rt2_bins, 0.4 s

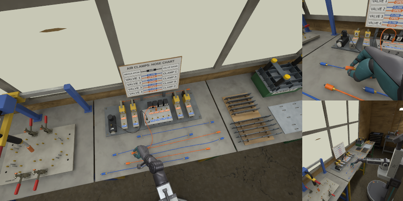R 682 208 69, 7 60 -80, 100 -4 6, 0, tips 15 39 122, 16 63 122, 7 33 72, -8 29 65, -17 31 58. Base. Camera 493 103 1165, 47 -7 -88, -19 -98 -2

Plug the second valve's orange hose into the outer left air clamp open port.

0 150 133 175 82 109 157 255 129 129 128 128 128 128 128 128 129 128 128 129 127 128 129 128 128 128
